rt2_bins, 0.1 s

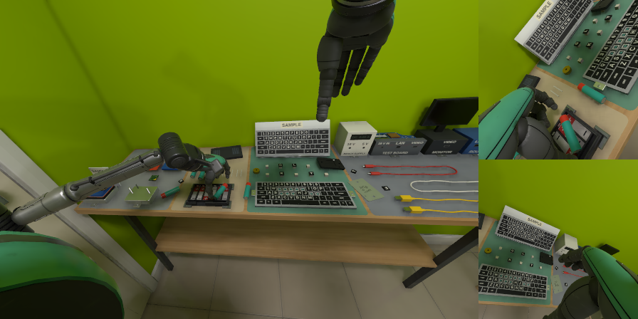R 494 51 338, 0 0 -100, 100 0 0, 96, tips 15 -12 123, 21 106 124, 4 106 125, -13 107 122, -28 104 102. L 476 309 54, 0 1 -100, -100 6 0, 54, tips 15 0 124, 15 -94 125, 6 -44 74, -10 -40 66, -21 -39 59. Base. Camera 167 42 449, 69 41 -60, 45 -89 -9

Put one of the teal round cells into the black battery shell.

0 128 128 128 128 128 128 0 128 128 128 128 128 128 128 128 128 128 128 128 128 128 128 128 128 123 128 128 128 114 128 127 128 128 129 128 128 128 128 128 128 128 128 128 128 128 128 128
